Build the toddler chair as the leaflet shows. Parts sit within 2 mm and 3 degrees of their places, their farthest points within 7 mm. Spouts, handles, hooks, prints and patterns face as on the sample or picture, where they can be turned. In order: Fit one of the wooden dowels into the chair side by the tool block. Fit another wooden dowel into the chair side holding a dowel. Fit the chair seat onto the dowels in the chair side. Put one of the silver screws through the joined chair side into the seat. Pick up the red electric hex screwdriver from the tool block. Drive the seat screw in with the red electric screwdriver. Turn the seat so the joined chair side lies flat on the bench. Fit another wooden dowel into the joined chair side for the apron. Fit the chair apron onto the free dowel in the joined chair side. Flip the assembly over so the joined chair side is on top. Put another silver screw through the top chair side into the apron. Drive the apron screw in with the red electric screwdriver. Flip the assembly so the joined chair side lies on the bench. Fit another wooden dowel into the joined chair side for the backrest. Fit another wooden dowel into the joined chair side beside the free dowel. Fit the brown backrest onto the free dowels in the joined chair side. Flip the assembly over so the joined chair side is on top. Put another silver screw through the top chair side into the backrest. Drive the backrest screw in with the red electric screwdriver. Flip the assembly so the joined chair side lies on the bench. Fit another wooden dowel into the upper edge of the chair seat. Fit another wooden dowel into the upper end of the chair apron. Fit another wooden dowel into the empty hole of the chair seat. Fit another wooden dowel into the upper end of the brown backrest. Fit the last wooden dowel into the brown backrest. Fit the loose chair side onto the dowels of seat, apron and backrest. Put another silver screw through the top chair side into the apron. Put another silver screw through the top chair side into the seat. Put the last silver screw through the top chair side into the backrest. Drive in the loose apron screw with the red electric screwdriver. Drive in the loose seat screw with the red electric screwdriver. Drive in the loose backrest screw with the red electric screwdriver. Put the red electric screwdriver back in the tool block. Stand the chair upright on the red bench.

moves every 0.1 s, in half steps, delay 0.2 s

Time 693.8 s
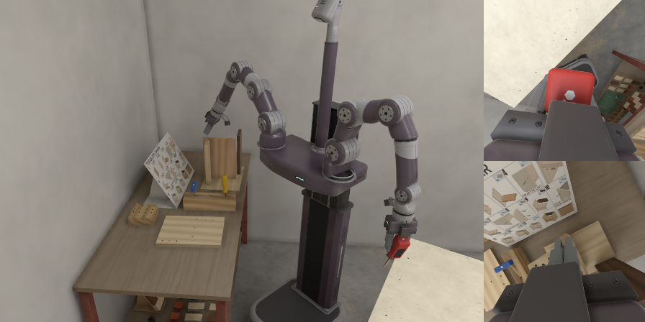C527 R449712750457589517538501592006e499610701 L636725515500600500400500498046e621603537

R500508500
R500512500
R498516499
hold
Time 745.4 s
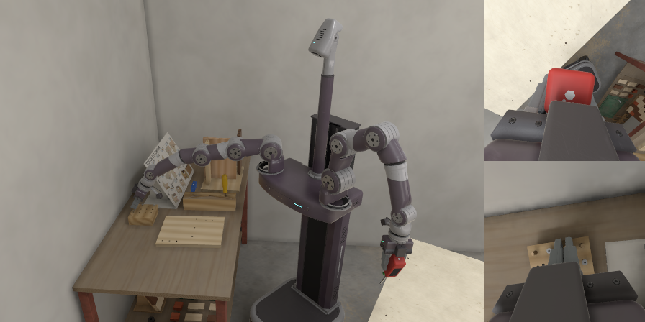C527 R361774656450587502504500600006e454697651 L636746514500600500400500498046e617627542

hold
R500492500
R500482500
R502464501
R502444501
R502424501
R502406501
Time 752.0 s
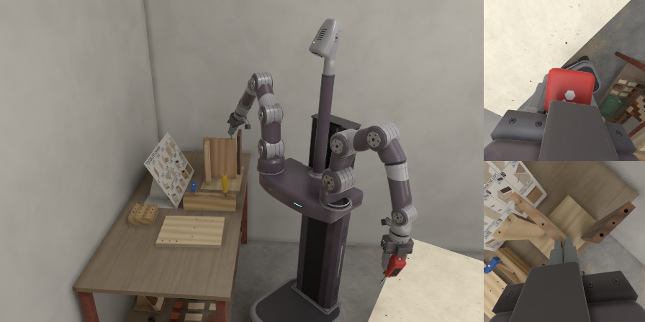C527 R484712748464587533567500574006e522618678 L636746514500600500400500498046e617627542

R498510499
R498512499
R498508499
R497506501
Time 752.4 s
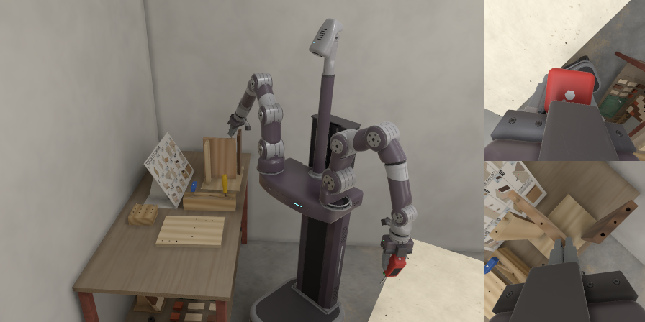C527 R484714748464587533567500574006e522619679 L636746514500600500400500498046e617627542

hold
hold
R498504499
hold
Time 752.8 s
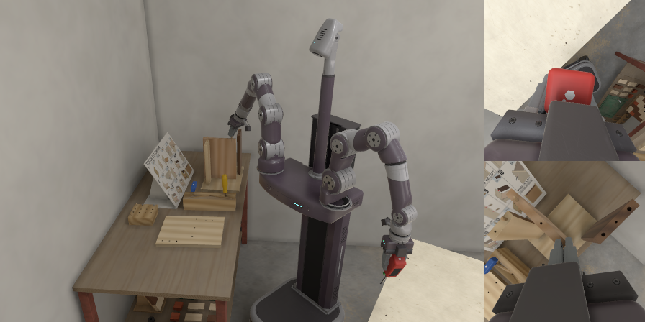C527 R484714748464587533567500574006e522620680 L636746514500600500400500498046e617627542

hold
R497504501
R497506501
R497510501
R497516501
R497518501
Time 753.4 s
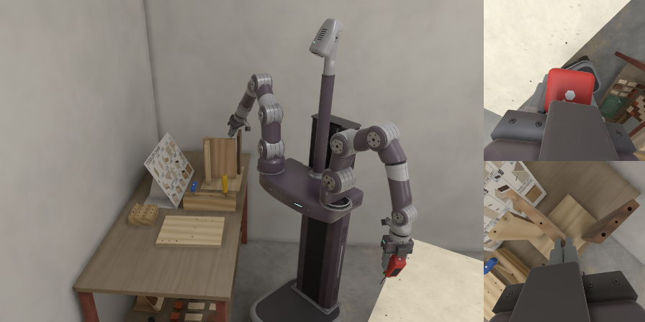C527 R484715748464587533567500574006e522620680 L636746514500600500400500498046e617627542

R496518502
R496516502
R496516502
hold
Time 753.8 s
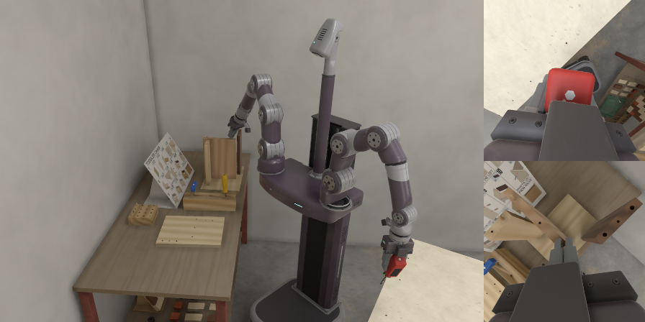C527 R484716748464587533567500574006e521621681 L637746514500600500400500498046e617627542

hold
hold
R497508501
R498506499498500499514
R500504500
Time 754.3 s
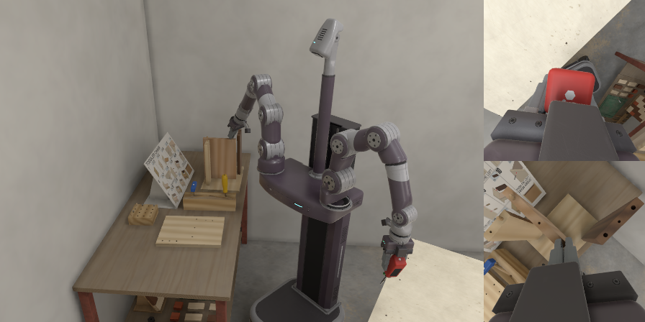C527 R484717748464587533567500574006e521621681 L637746514500600500400500498046e617627542

R500500500
hold
R498496499
hold
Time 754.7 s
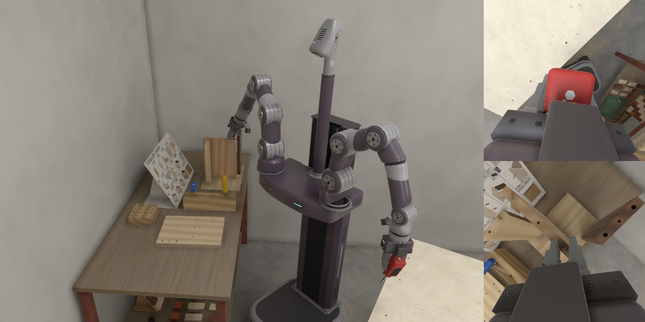C527 R484717748464587532567500574020e521621681 L636745515500600500400500498046e617627542

R498498499
R498494499
R498490499
R501486498
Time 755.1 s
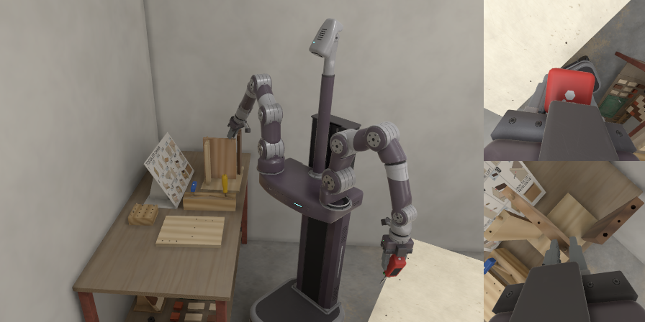C527 R484717748464588532567500574020e521621681 L636745514500600500400500498046e617627542

R502482497
R503484495
R504488493
R503492495
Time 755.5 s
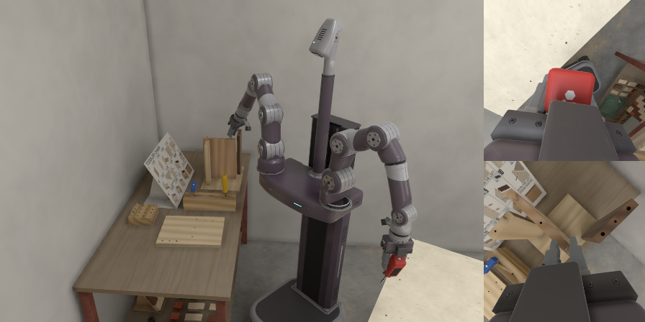C527 R484714748464587533567500574020e522619679 L636745514500600500400500498046e617627542

R501496496
R499500497
hold
hold
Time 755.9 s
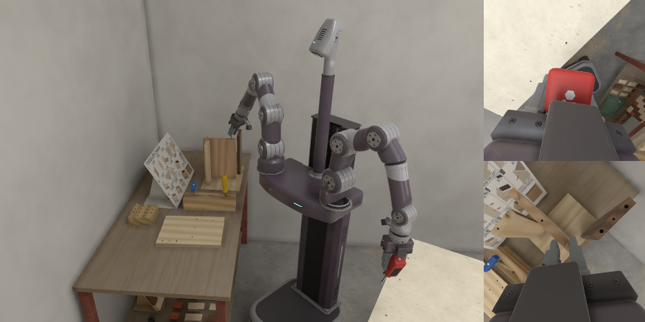C527 R485712747464587532567500574020e523618678 L636746514500600500400500498046e617627542

hold
R500500500500500500480
hold
hold
hold
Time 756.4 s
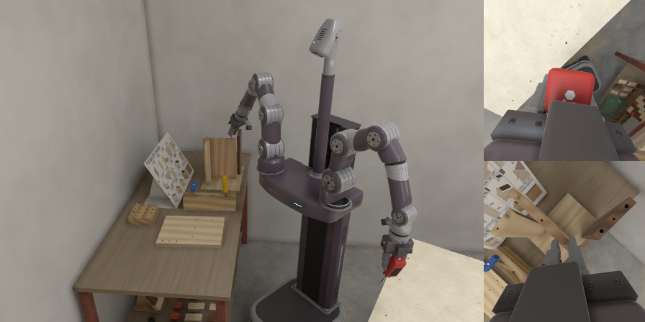C527 R485713747464587532567500574002e523618678 L636746514500600500400500498046e617627542

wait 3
R498502499
R497506501
R497512501
R497514501
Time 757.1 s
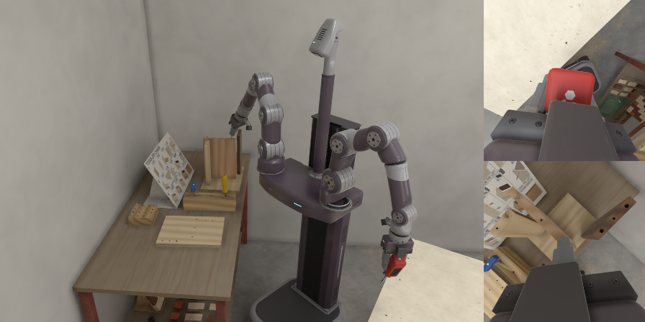C527 R485713747464587532567500574000e523618678 L636746514500600500400500498046e617627542

R497514501
R497516501
R497520501
R497526501
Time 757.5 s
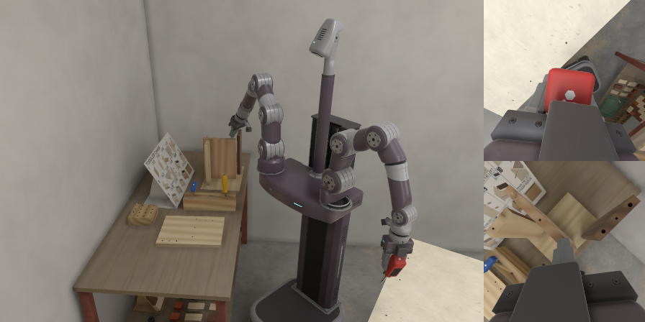C527 R485715747464587533567500574000e522620679 L636746514500600500400500498046e617627542

R494528501
R493526503
R493528503
hold
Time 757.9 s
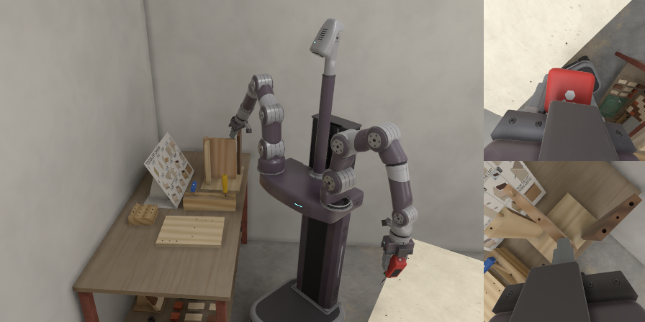C527 R485716747463587534567500574000e522621680 L637746514499600501400499498046e617627542

hold
R494522501
R494514501
R496500499
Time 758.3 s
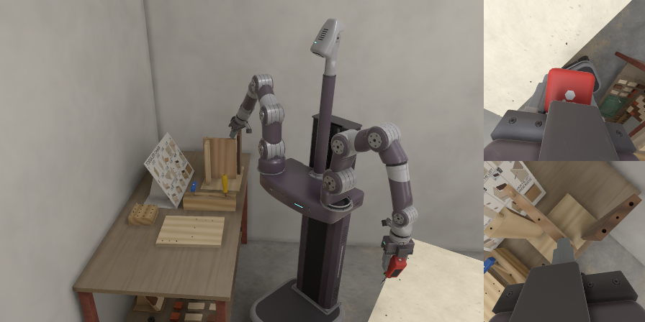C527 R485716747463587534567500574000e522621680 L637746514500600500400500498046e616627542

R495482497
R484468487500498500500
R474464473500496500500
R456476458500492500500
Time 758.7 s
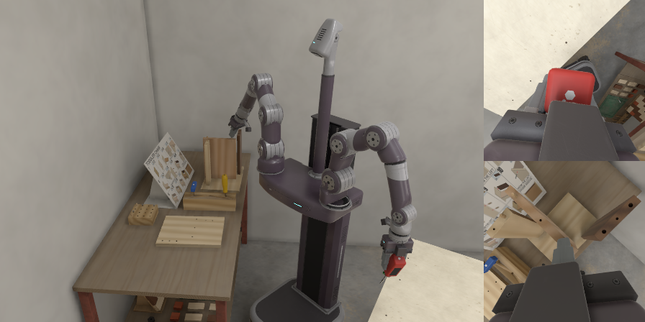C527 R484714747464587532567500574000e522620679 L636745515500600500400500498046e616627542

R437490446500490500500
R424504437499488502500
R417514430499486502521
R413518428500486500500
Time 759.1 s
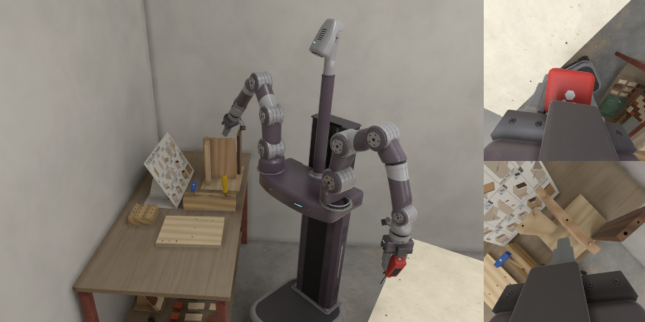C527 R473710737462587531563500578000e520616673 L636746514500600500400500498046e617627542

R413518428500486500500
R414520426499486502500
R416522427499486502500
R415524429499486502500
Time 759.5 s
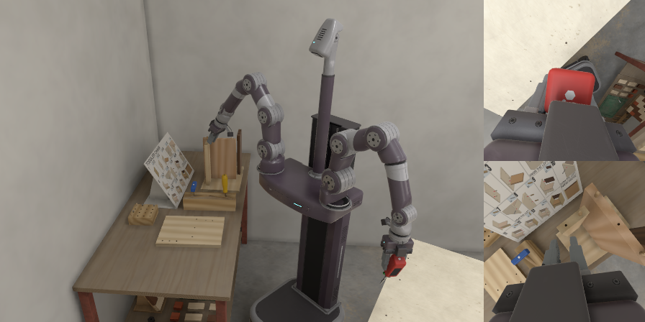C527 R455714722459587527554500584021e514616669 L636746514500600500400500498046e617627542

R415524429499486502500
R415524429499486502500
R415528429499486502500
R416530427499486502500
